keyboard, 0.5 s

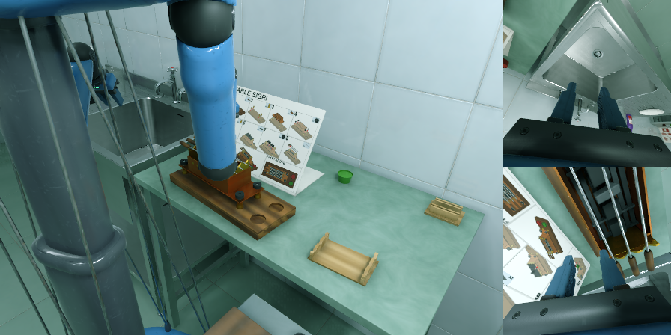R -103 527 1101, -10 98 19, -89 0 -46, 40. L -473 430 1166, 7 82 57, -99 0 13, 36. Base. Camera 704, 0 51 86, 100 0 0

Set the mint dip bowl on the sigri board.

R> d111 f4 s47 i3 e23 j1 z13
